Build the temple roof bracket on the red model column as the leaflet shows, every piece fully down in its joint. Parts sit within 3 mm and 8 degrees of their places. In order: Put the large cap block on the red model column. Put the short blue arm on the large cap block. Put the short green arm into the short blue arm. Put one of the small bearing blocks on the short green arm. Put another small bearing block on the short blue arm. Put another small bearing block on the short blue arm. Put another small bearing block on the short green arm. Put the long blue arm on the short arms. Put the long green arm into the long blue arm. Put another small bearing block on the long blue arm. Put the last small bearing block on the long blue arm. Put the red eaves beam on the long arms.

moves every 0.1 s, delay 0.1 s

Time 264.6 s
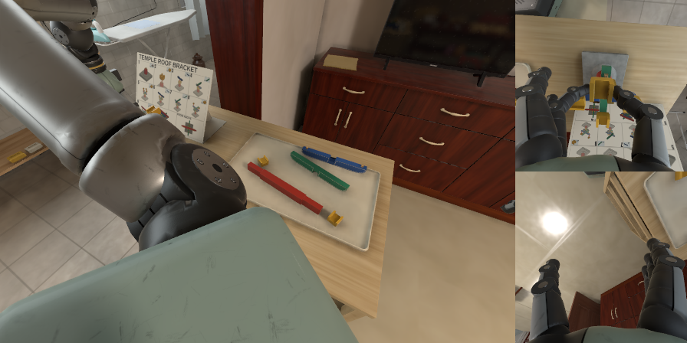C548 R623576283500600500457501590126t500425645i523574647m500574647r477574647e585498215 L390596391502600499411502546028t500524644i523422645m500478646r477423645e413507321 E565548

L496508499
L498505498
L500503498
hold
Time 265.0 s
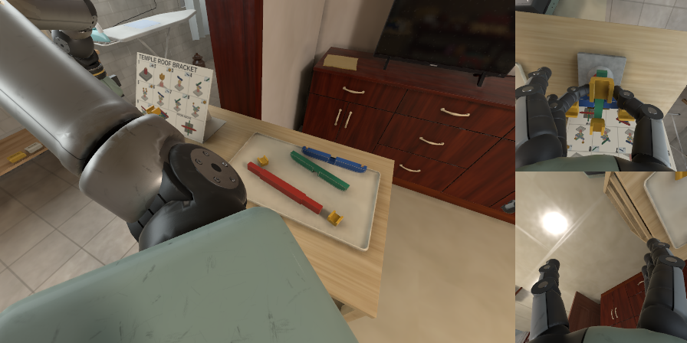C548 R623576283500600500457501590126t500425645i523574647m500574647r477574647e585498215 L390599391501600500411501545028t500524644i523422645m500478646r477423645e412509321 E565548

hold
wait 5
L499500499500500499500
L499501499
L500503499500501499500
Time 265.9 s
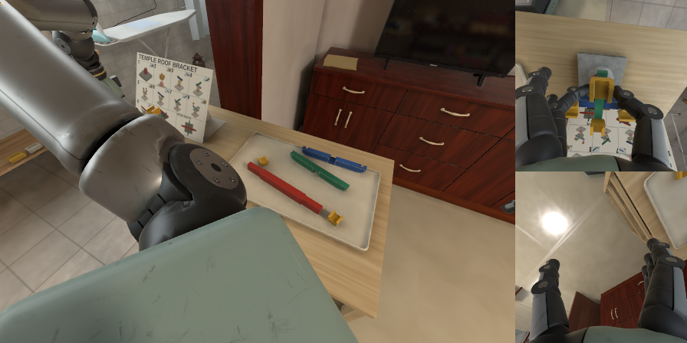C548 R623576283500600500457501590126t500425645i523574647m500574647r477574647e585498215 L389599391502600500411502545028t500524644i523422645m500478646r477423645e412509321 E565548

L500503499500502499500
L499503499500501499500
L499503499
L500503499
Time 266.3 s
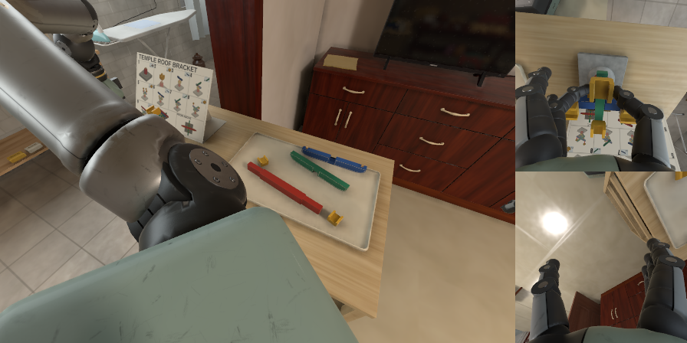C548 R623576283500600500457501590126t500425645i523574647m500574647r477574647e585498215 L389601392503600499412503547028t500524644i523422645m500478646r477423645e412510322 E565548

L500503499
L500503498
L500503499
L500502499
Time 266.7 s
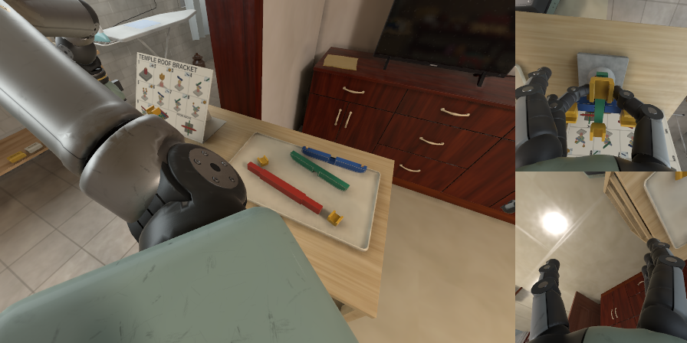C548 R623576283500600500457501590126t500425645i523574647m500574647r477574647e585498215 L390603392503600499411503546028t500524644i523422645m500478646r477423645e411511322 E565548

L499501499
hold
hold
hold
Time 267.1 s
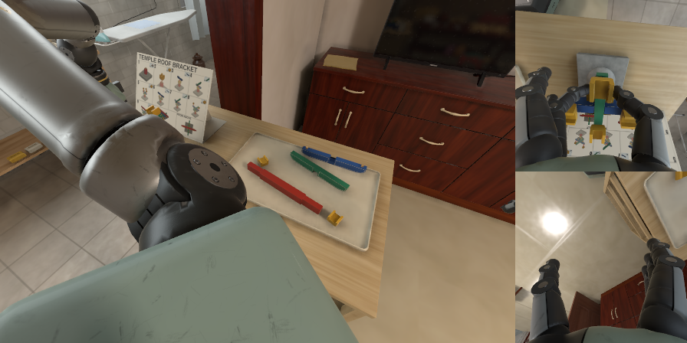C548 R623576283500600500457501590126t500425645i523574647m500574647r477574647e585498215 L389603392503600499411503546028t500524644i523422645m500478646r477423645e411511322 E565548

hold
Lt500490497m500515495
Lt500501500m500501500
Lm500499500
Lt500501500
Lt500501500
Lt500501500m500500499
Lt500505500i500498499m500496500r500498499
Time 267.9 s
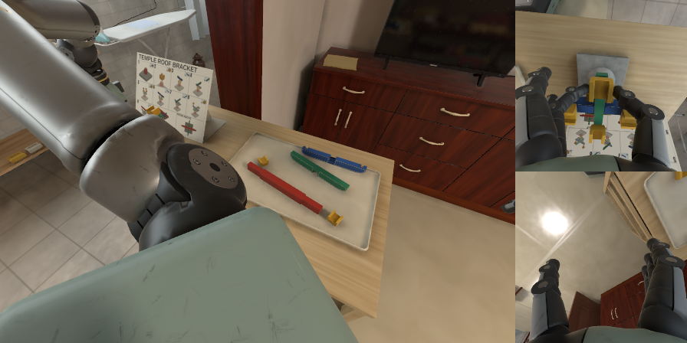C548 R623576283500600500457501590126t500425645i523574647m500574647r477574647e585498215 L389604392503600499411503546032t500526644i523422645m500476646r477423645e411511322 E565548

Lt500508500i500488494m500493500r500488494
Li500483491r500486492
Lt500503501i500486492r500483490
Li500488491r500485490
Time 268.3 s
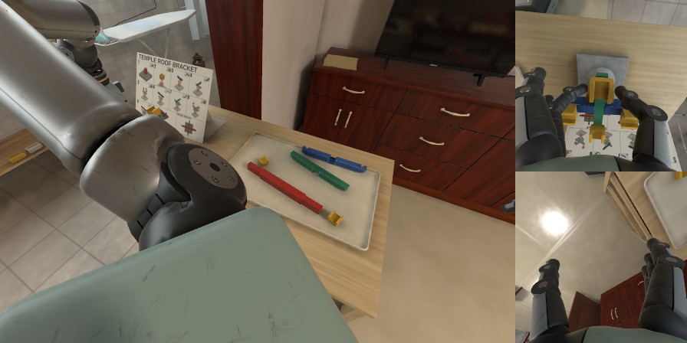C548 R623576283500600499457501590126t500425645i523574647m500574647r477574647e585498215 L389604392503600499411503546043t500531644i523412640m500471646r477414641e411511322 E565548

Li500492494r500489492
Li500492494r500494495
Lr500498498
Lr500496496
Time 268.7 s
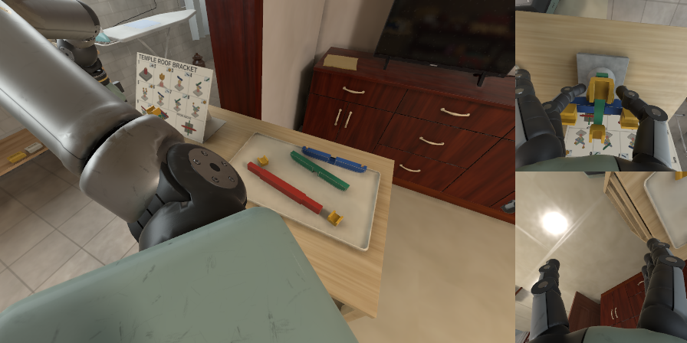C548 R623576283500600500457501590126t500425645i523574647m500574647r477574647e585498215 L389604392503600499411503546045t500532645i523398630m500469646r477401632e411511322 E565548

Li500499499r500496496
L500497498i500498498
L500493498
L501487499
